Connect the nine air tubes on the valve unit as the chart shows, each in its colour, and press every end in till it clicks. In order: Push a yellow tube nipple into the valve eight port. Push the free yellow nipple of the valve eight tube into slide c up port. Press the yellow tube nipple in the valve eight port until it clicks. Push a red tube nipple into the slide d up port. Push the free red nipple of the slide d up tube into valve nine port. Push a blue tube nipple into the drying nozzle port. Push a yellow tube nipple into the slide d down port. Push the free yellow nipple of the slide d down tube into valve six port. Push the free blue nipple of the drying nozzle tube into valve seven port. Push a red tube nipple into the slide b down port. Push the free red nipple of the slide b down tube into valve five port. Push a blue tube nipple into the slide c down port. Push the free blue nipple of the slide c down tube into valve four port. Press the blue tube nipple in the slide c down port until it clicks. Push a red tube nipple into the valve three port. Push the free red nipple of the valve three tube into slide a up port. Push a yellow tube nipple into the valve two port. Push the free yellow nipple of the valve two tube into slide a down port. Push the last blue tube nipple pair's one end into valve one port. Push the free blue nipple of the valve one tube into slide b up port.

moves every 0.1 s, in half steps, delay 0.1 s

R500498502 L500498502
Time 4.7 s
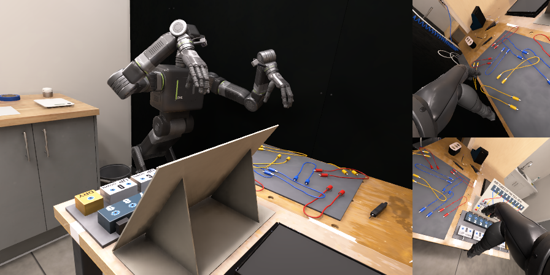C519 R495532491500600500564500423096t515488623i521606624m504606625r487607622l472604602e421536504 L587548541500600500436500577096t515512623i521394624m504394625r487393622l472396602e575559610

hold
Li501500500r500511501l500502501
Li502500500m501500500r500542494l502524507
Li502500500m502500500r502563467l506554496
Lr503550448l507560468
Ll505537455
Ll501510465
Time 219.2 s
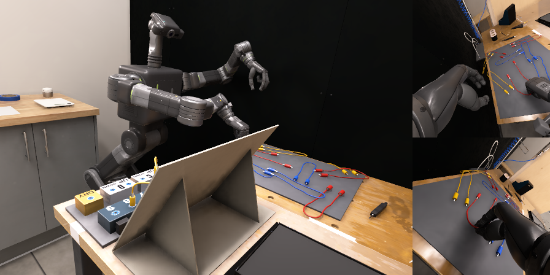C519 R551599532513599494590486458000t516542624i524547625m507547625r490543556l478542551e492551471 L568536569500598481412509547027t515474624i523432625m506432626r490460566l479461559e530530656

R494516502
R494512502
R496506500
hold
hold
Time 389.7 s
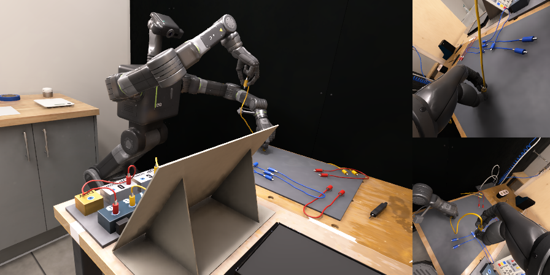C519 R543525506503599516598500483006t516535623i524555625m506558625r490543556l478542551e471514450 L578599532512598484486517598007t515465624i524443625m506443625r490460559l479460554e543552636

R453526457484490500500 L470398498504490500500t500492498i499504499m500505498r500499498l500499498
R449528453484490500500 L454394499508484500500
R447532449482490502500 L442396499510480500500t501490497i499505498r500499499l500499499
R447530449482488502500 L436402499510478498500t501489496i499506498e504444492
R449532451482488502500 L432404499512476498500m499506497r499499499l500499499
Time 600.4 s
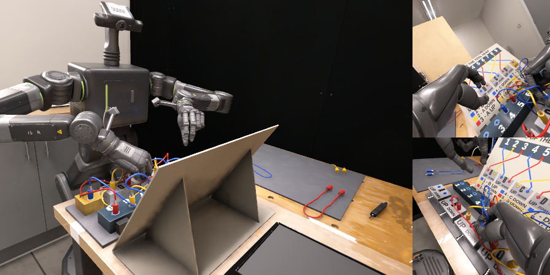C519 R459594426514589544598495479000t528549619i523558626m505545619r490543556l478541551e352555394 L492566437514577437474564572026t515474625i523432626m507433626r490459566l478461559e524554550

hold
hold
hold
R498500502
R498496502
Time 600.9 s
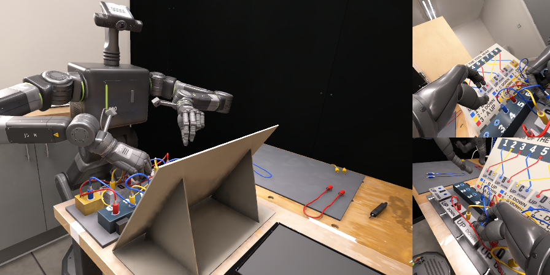C519 R459594426515588546598494479000t529549619i523557626m506544619r490543556l478541551e351555394 L492566437514577437474564572026t515474625i523432626m507433626r490459566l478461559e524554550

hold
Rt489508497i498487495m500501502
Rt488504499i499489496m500503503l500501500
hold
Rt489506498
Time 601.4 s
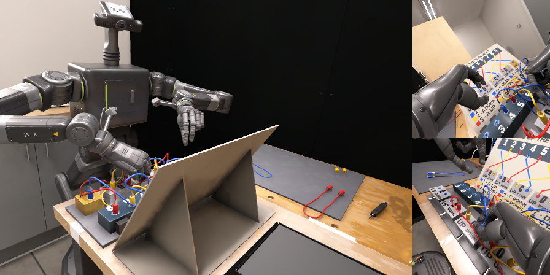C519 R459594425514588546598495479000t529547620i524555625m505543619r490543556l478542551e351555394 L492566436514577437474564572026t515474625i523432626m507433626r490459566l478461559e524554550

hold
hold
R500496502t491504499i497492497m501504503r500500501l500499501
Rt489494502i499499499m501512505r500499504l501498502
R500496502t488484504i500508500m501517505r500498508l501499505
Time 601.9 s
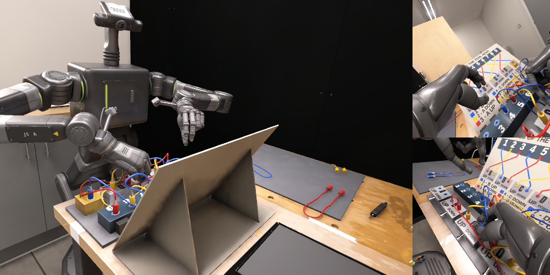C519 R459593425514588546598495479000t529547621i524556626m505544620r490543556l478542551e351555394 L492566436514577437474564572026t515474625i523432626m507433626r490459566l478461559e524554550

Rt487480504i500510500m501521505r500499505l501499505
Rt487481502i499508499m501518503l500499503
Rt494491500m500511501r500500502l500500502
Rt498498500i499501500m500503500l500500502
Rt500501500r500500502
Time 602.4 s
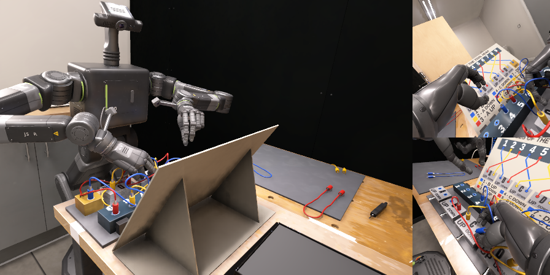C519 R459593425514588546598495479028t514525624i524567625m506568625r490541563l478540557e351555394 L492566436514577437474564572026t515474625i523432626m507433626r490459566l478461559e524554550

Rr500500502
R496498502506498494500t501501500m500499500l501500501
R494498498518496486500r500499501
R492500492526496480500
R492500488530496478500l500499501
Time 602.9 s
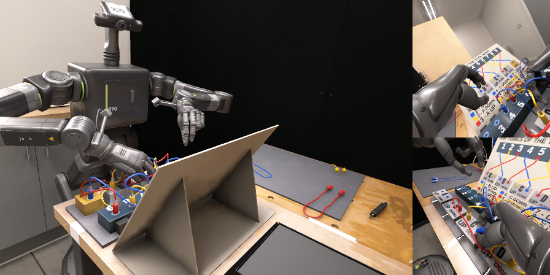C519 R458593425519583553598490481025t515527624i523567625m506567625r490541566l479540559e349556395 L492566436514577437474564572026t515474625i523432626m507433626r490459566l478461559e524554550

R492500488530498478500
R494500490532498476500
R496500494524498482500
R498500498512498490500
hold
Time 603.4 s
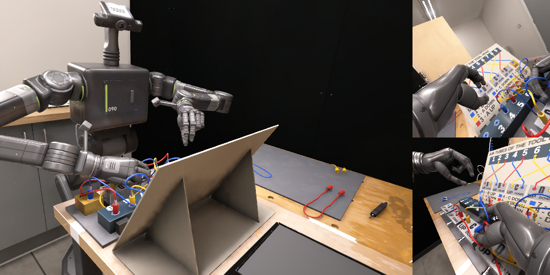C519 R457593423530564571595478479025t515527624i523567625m506567625r490540566l478539560e343561398 L492566436514577437474564572026t515474625i523432626m507433626r490459566l478461559e524554550

hold
Rt500504500i500495500m500496500
hold
Rt500504500i500495500m500495500
Rt500504500i500495500m500495500
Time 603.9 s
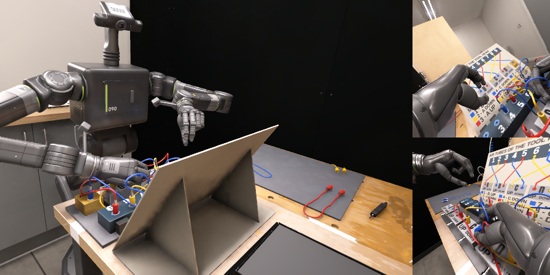C519 R457593423531563571595477479018t515530624i523562625m506563625r490540566l478539560e343562399 L492566436514577437474564572026t515474625i523432626m507433626r490459566l478461559e524554550

Rt500504500i500495500m500495500
Rt500504500i500495500m500495500
Rt500504500
Rt500504499i500498499m500498499
Rt500510497i499495498m500495498r500500498l501501498
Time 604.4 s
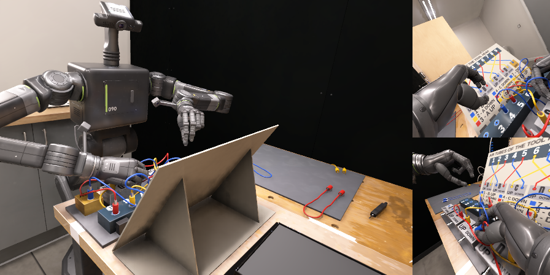C519 R457593423531563571595477479009t515534625i523556626m506558626r490540566l478539560e343562399 L492566436514577437474564572026t515474625i523432626m507433626r490459566l478461559e524554550

Rt501515495i499492498m499492497r500500497
Ri499493498r500500497l501500497
Rt500510497i499496499m500495498r500500497l501500498
Rr500500497l500500498
Rt500508498r500500497l500500498
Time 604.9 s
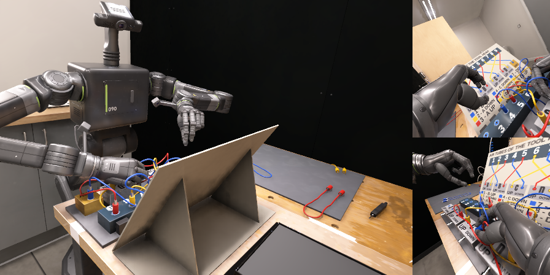C519 R457593423531563571595477479005t516535624i523554625m506557626r490540562l479540556e343562399 L492566436514577437474564572026t515474625i523432626m507433626r490459566l478461559e524554550

Ri500497499r500500497l500500498
Rt500507498r500501497l500501498
Ri500498499l500501498
Rt500508498i499497499r500502499
R502496506492500508500t501514496i499495498m499493497
